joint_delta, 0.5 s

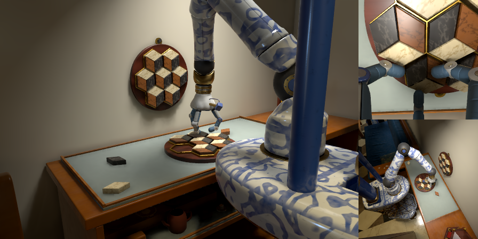R joints -26 39 -42 115 43 40 -102, 479 -53 47, 4 2 -100, 53 85 4, 47, tips 0 -32 133, 27 16 132, -27 16 132. Torso joints 537. Base. Camera -343 622 374, 79 -55 -25, -58 -82 -3

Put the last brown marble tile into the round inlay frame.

R496492488497489512517501t500499500i500500500m500501500 B500500500
